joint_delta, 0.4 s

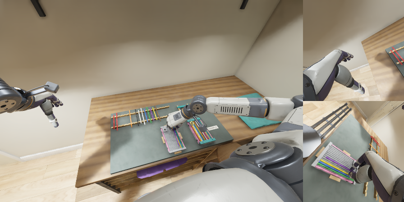R joints 24 83 -51 125 84 -43 -42, 370 -289 862, 9 -13 -99, 28 95 -10, 0, tips 15 37 124, 16 55 126, 7 44 72, -10 40 64, -22 39 57. L joints 89 55 -80 118 61 -82 64, 544 201 1070, 0 0 -100, -100 0 0, 96, tips 15 12 123, 21 -106 124, 4 -106 125, -13 -107 122, -28 -104 102. Torso joints 716. Base. Camera 122 -34 1430, 64 -30 -71, -42 -91 0

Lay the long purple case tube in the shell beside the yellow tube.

R493503495501497510498501t500501500i500498500m500500500r500500500l500500500 B500500500
